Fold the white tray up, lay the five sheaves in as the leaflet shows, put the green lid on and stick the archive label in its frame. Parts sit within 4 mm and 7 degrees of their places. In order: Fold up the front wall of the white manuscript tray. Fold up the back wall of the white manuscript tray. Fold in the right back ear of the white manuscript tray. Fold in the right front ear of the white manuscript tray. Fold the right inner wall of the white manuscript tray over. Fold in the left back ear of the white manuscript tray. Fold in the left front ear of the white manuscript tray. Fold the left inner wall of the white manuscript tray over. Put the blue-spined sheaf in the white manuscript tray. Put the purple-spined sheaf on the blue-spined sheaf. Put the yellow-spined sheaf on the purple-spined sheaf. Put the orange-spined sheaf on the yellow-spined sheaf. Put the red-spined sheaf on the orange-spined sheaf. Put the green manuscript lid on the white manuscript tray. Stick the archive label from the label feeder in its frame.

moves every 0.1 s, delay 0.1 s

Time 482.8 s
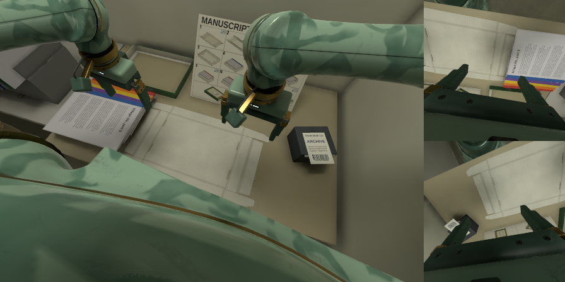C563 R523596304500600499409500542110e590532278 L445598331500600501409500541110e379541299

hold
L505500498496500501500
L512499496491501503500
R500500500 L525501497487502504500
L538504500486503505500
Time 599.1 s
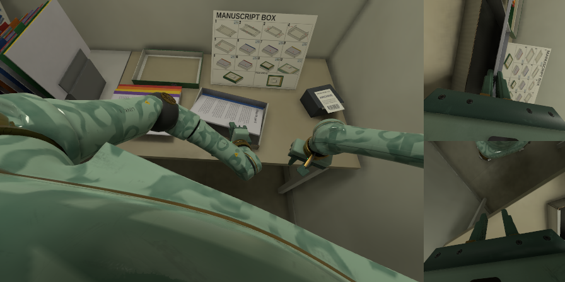C563 R577656300501600499411501545032e612554259 L520651344488541590516411542008e470587312

L499506499493500502512
hold
hold
hold
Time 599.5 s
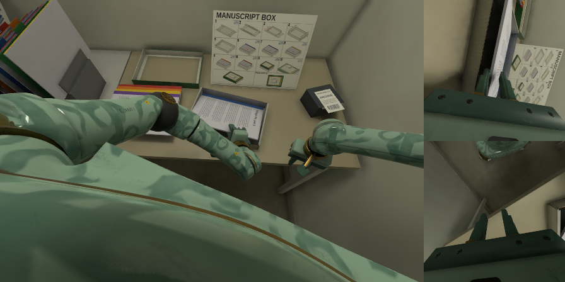C563 R576656300501600499411501545032e612554258 L519654343488548587518415549022e470586312

L499497498
L496491488e495499502
L495484478499500500500e491502502
L503483475494500502500e496501501
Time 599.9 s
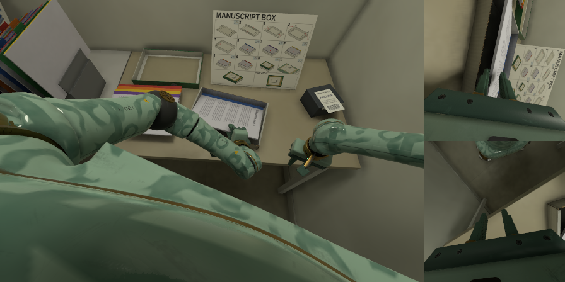C563 R577656300501600499411501545032e612554258 L519653341487549586518416551022e469586312

L509486480489499504500
L499485491491499504500
L482484502
L472483509500500500500
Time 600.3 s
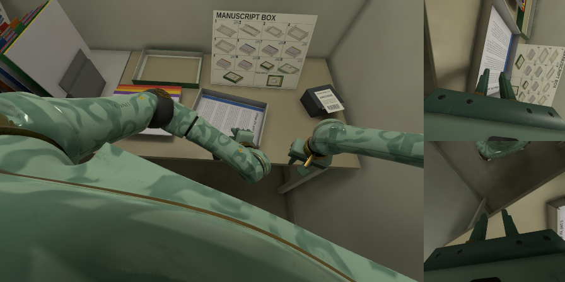C563 R576656300501600499411501545032e612554258 L519647333485558580521423560022e466586314

L473484509
L483489506
hold
hold
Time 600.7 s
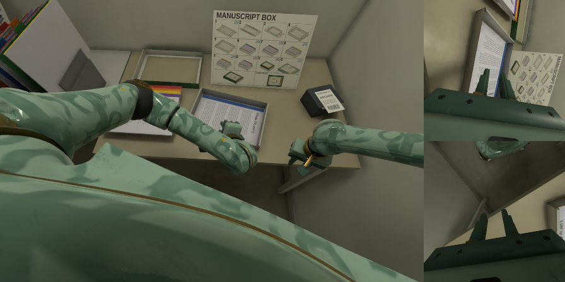C563 R577656300501600499411501545032e612554258 L510641336485559580521423560022e456584318

hold
hold
L499499500
hold
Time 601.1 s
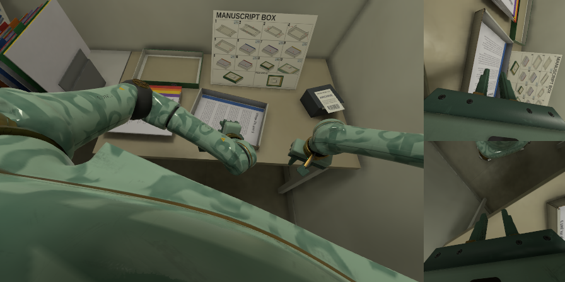C563 R577656300501600499411501545032e612554258 L510641336485558580521423560022e455584318

L492495502500499500500e494496504
L477487504500497500500e480494507
L463481511499495500500
L455480521499494500500
